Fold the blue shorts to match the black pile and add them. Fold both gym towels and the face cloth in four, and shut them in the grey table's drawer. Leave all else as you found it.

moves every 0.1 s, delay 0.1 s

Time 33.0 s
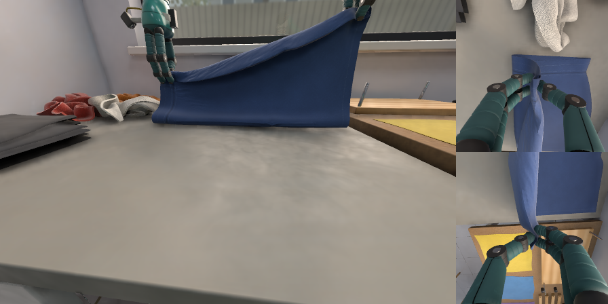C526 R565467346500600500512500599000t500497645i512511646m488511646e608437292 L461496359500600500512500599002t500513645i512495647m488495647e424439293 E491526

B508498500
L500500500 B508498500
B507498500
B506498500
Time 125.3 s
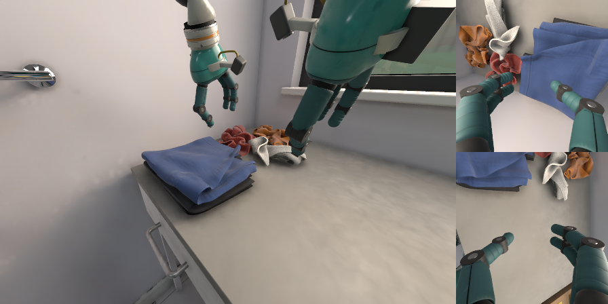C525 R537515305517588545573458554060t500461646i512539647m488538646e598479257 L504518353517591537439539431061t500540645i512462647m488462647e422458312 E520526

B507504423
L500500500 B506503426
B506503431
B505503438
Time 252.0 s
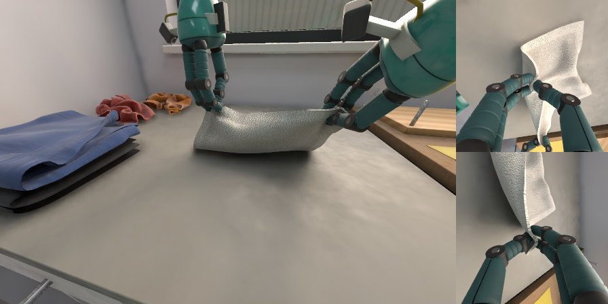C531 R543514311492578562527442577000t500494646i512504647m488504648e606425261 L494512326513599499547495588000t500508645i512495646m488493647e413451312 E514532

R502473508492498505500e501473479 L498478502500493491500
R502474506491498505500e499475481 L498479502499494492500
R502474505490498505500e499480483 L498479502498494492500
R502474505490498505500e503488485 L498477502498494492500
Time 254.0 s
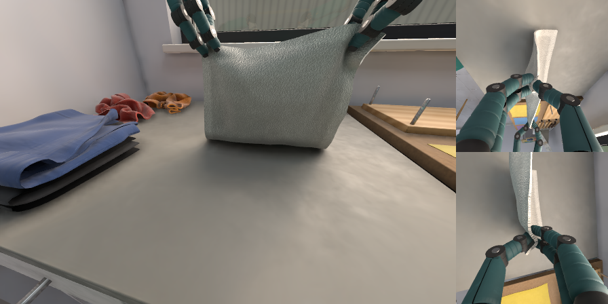C531 R544490315473591533528475593000t500494645i512504647m488504648e610413246 L493489327539592500525489596000t500508645i512495646m488493647e399444305 E514532

R498509490502500500500 L498507489504499501500
R497512486 L497509487505499500500
R496514484502501499500e499496498 L496510485505499500500
R496515484e498496499 L496511484504499501500
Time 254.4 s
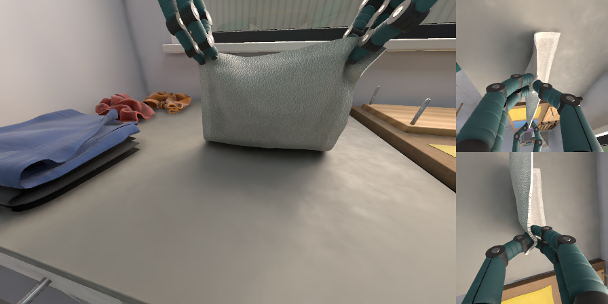C531 R543494310474590535528473592000t500494645i512504647m488504648e611413245 L491492323538592505524485596000t500508645i512495646m488493647e396444303 E514532

R496515484502500500500 L496512483503500501500
R496515484 L495513483503500500500
R496514484501500500500 L495512483503499499500
R496514484501500499500 L495513482503499500500
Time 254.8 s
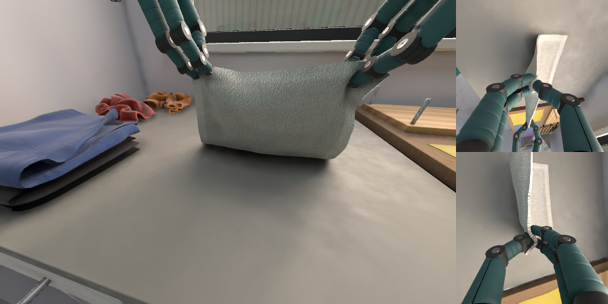C531 R541500304474589537528470591000t500494645i512504647m488504648e611412245 L490497316538592511524479595000t500508645i512495646m488493647e393445301 E514532

R496514484501500499500 L496513482502500500500
R496513484501501500500 L496512483502500499500i500524487
R496513485501501500500 L496512484
R497511487e499504505 L496511486501500500500
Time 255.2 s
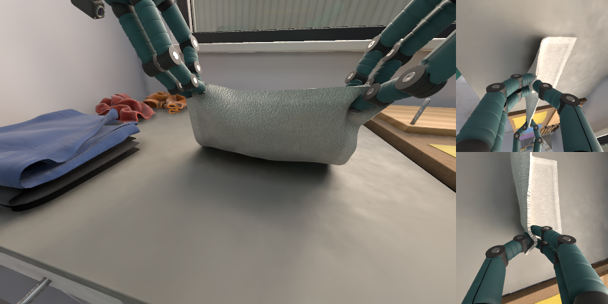C531 R539506297475589539528468590000t500494645i512504647m488504648e612415246 L488503309538591514523476594000t500508645i512495646m488494647e390446299 E514532

R495509490501499500500e485485506 L497510488e498514500
R498507494498499500500e468464505 L498507494499500500500e498529502
R502503502493499501500e469465501 L500503504495500501500e502524504
R504499511490499502500e478477500 L502499512491501502500e506510505
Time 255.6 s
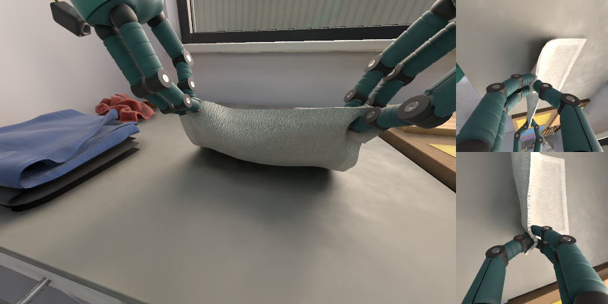C531 R538510292475589539528468591000t500494645i512504647m488504648e605409249 L486507304538591514523475594000t500508645i512495646m488494647e389453299 E514532

R505497515489498503500e488490502 L504497515490502503500
R504498515490498503500e503505503 L504497515491502502500
R503498515490498503500e515521506 L504498515491502502500
R504499515488498502500e518528509 L504499517490501503500
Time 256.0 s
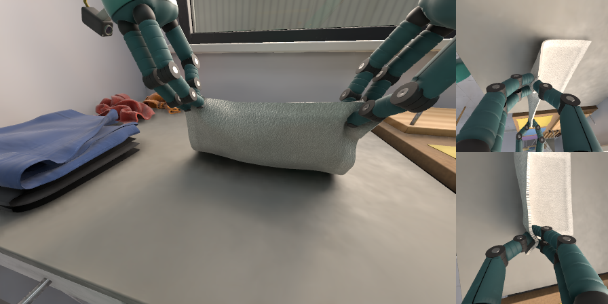C531 R540510297471592525527483595000t500494645i512504647m488504648e600404249 L487507309536593501525489596000t500508645i512495646m488493647e392456301 E514532

R504500516487498502500e512526512 L505499519489502503500
R504503516487498503500e506525515 L505502520489502503500
R504503518488498503500e501523517 L505504521490502504500
R505505518488497502500e496522520 L505506521490501504500
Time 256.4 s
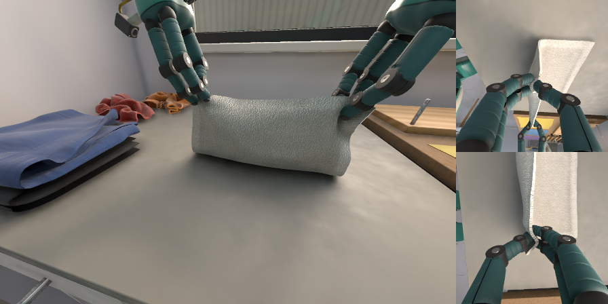C531 R541510304467594507525501597000t500495645i512504647m488504648e605415254 L489506316531594486528505596000t500508645i512495646m488493647e398458306 E514532

R504507518488497501500e491520522 L505507521491501504500
R504508518488498501500e488520523 L505509520491502504500
R504510518489498501500 L505510520491502504500
R504511517489499501500 L505512519491502504500
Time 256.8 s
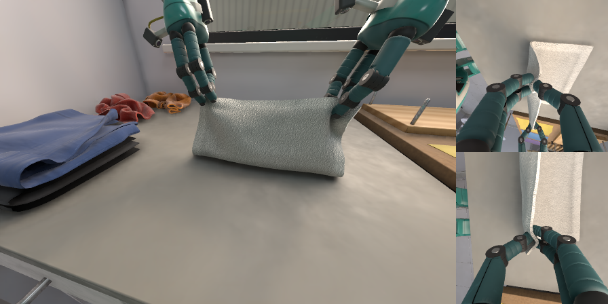C531 R543512311465593488521520596000t500495645i512504647m488504648e603424263 L491509325525592471530521593000t500508645i512495646m488493647e408461311 E514532

R504512515490499500500 L505514517492501504500
R504514514491498500500e488528519 L504516515493501504500
R502513512493498500500e489526516 L503515513494501504500
R502512509494499499500 L503513510495501504500
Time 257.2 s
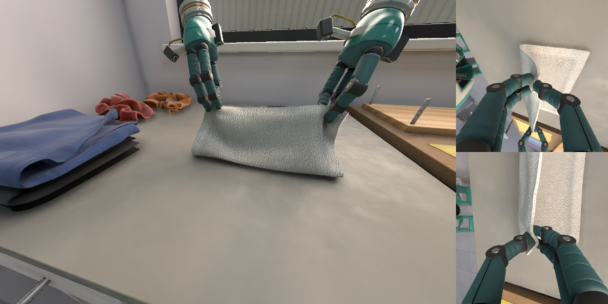C531 R544517318465590473518534592000t500495645i512504647m488504648e597434272 L493515332519589459531534589000t500508645i512495646m488493647e420465315 E514532

R501509507496500499500 L502510507497501503500
R501508504497500500500 L501509505498501502500
R501504502498500500500
hold
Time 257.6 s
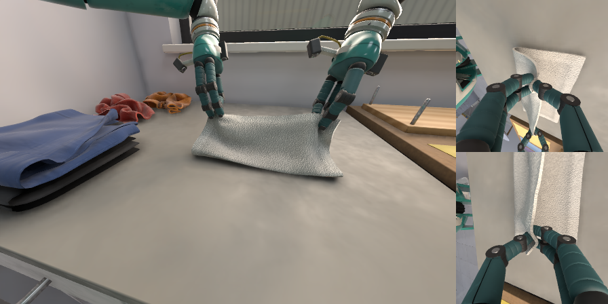C531 R545522320465588467517541590000t500495645i512504647m488504648e593441276 L494520336514587453531541586000t500507645i512495646m488493647e427467316 E514532

R500500500 L500500500
hold
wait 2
R500501502 L500501502
R501501503 L501503504
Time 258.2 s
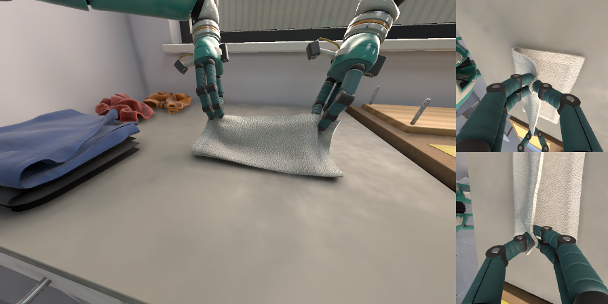C531 R545522321466588466517541589000t500495645i512504647m488504648e593442277 L494520336514587454531541586000t500507645i512495646m488493647e427468316 E514532

R501502504e499508503 L501503504
R501502504e499508503 L501503504
R501503504e498507503 L500503505
R501503504500499500500e498507502 L500504505
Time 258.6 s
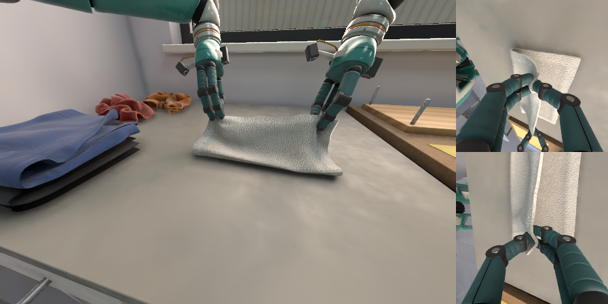C531 R545523322466588466517542589000t500495645i512504647m488504648e592444277 L495522337514587454531541586000t500507645i512495646m488493647e429468316 E514532

R502503504499499499500 L501504504
R501502504 L501504504500500501500
R501503504 L501503505
R501503504 L501503505
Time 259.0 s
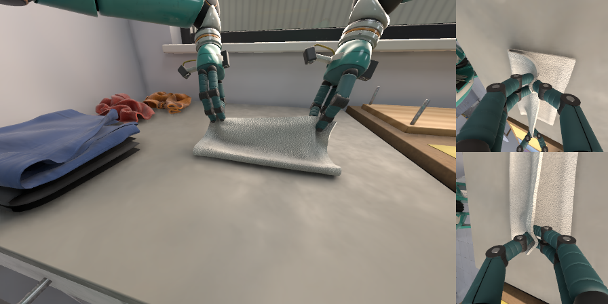C531 R546524324467588465516542589000t500495645i512504647m488504648e590447279 L495523339513588454530541586000t500507645i512495646m488493647e431469316 E514532

R501503504 L501504504
R501503504500500499500 L500504504500500501500
R501503504 L500504504
R501503504 L500504504
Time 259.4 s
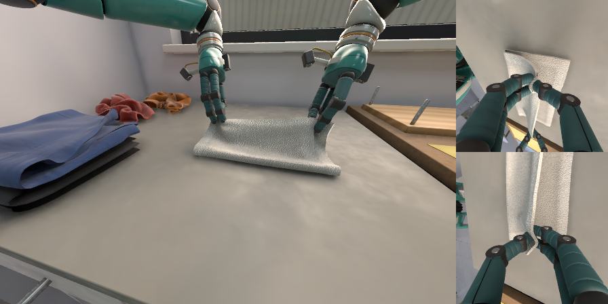C531 R546525326467588465517542589000t500495645i512504647m488504648e589448280 L495525341513588454530541586000t500507645i512495646m488493647e434469317 E514532

R501503504 L501504504
R501503504500500499500 L501503505500500501500
R501503504 L501503505
R501504504 L500504504
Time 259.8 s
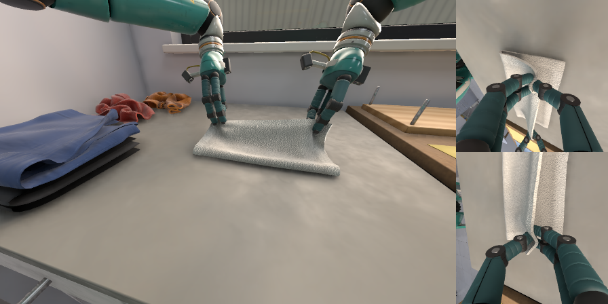C531 R547527327468588465517542589000t500495645i512504647m488504648e587450281 L495527343512588453530542586000t500507645i512495646m488493647e436470317 E514532

R501504504500499499500 L501504504501501501500
R501503504 L501504504
R501503504500500499500 L501504504501500501500
R502504505500500499500 L500504504
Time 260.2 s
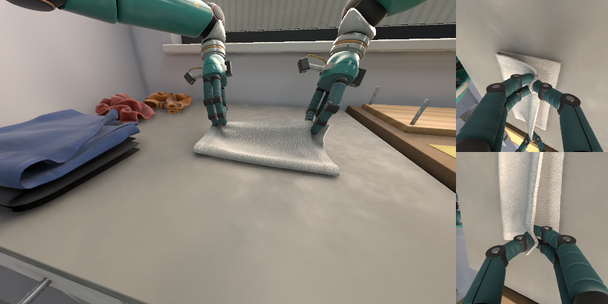C531 R547528329469588464517542589000t500495645i512504647m488504648e585452282 L496528345510588454530541586000t500507645i512495646m488493647e439470317 E514532

R501504505500500498500 L501504504501500501500
R500504504 L501504504
R501504503500500498500 L500504504501500502500
R501504503 L500504504
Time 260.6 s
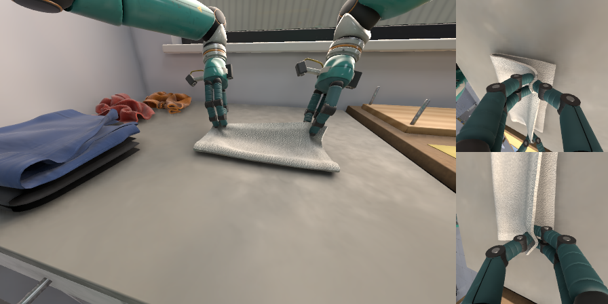C531 R548530331471589465518541589000t500495645i512504647m488504648e582454283 L496530347510589455529541587000t500507645i512495646m488493647e441470317 E514532

R501504504500500499500 L501504504501501501500
R501504504500500498500 L501504504501501501500
R501503504 L500503503501500501500
L500502501
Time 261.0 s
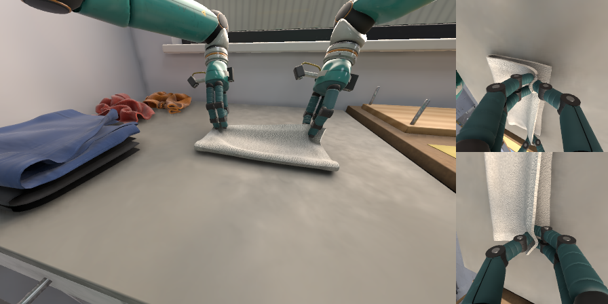C531 R548531333473590465519541589000t500495645i512504647m488504648e580456284 L496532348507590456529540587000t500507645i512495646m488493647e445471316 E514532

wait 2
Rm500472483 Lt500470480
Rt500523486i500483490m500480488 Lt500477486i500517491m500519490
Rt500503496i500499497m500499496 L500500501t500495495i500501497m500503496
Rt500488500i500513500m500513499 Lt500510500i500488500m500490499
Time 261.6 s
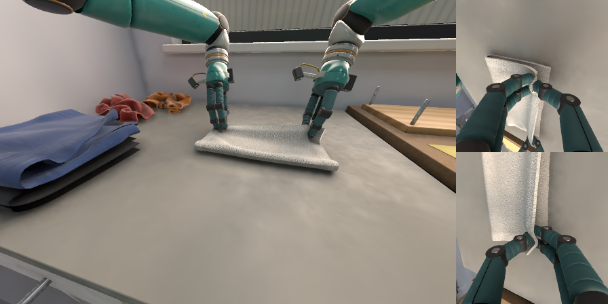C531 R548532333474590465519541589000t500495645i512504647m488504648e579456284 L496532349507590457529540587000t500508645i512495646m488493647e445471316 E514532

Rt500484501i500515500m500516499 Lt500513501i500486501m500487500
Rt500483501i500515500m500516499 Lt500515502i500485501m500486501
Rt500491501i500508500m500509500 Lt500508501i500492501m500492501
Rt500498500i500502500m500503500 Lt500502500i500498500m500498500
